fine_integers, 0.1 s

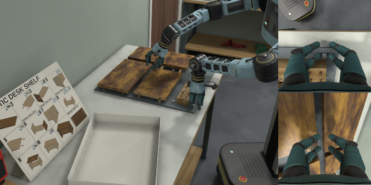R 679 -157 75, 43 -19 -88, 80 -37 47, 20, tips 19 -18 131, 19 18 131, -19 18 131, -19 -18 131. L 484 192 26, -5 2 -100, 42 91 0, 21, tips 19 19 131, 19 -19 131, -19 -19 131, -19 19 131. Base. Camera 800 1471 869, -3 -86 -52, -100 3 1
67935,-15713,7542,22831,14636,3670,1966,1857,-1806,13105,1857,1780,13115,-1857,1779,13116,-1857,-1792,13110,48404,19189,2611,-6609,-30189,-158,2123,1858,1860,13130,1857,-1883,13079,-1857,-1883,13079,-1857,1876,13082,0,0,0

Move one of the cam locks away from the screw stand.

67931,-15705,7547,22830,14638,3669,2016,1857,-1828,13111,1857,1822,13140,-1857,1820,13140,-1857,-1775,13155,48395,19181,2641,-6610,-30191,-153,1140,1858,1260,13130,1857,-1483,13079,-1857,-1483,13079,-1857,1476,13082,-2,1,-1
